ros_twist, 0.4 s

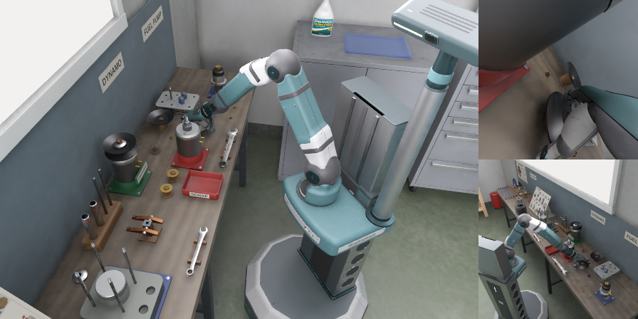R 281 -538 15, -20 -29 -94, 72 -70 7, 96, tips 13 -8 123, 22 112 119, 4 105 125. Base. Camera 667 636 986, -32 -65 -68, -90 44 1

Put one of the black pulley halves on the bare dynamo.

twist: {linear: {x: 0.006, y: 0.008, z: -0.001}, angular: {x: 0.26, y: -0.28, z: -0.41}}
gripper: {position: 0.086}
thumb: {thumb_x: 0.004, thumb_y: 0.000, thumb_z: 0.000}
index: {index_x: 0.000, index_y: 0.000, index_z: 0.000}
middle: {middle_x: 0.000, middle_y: 0.000, middle_z: 0.000}
cmd_vel: {linear: {x: 0.000, y: 0.000}, angular: {z: 0.000}}
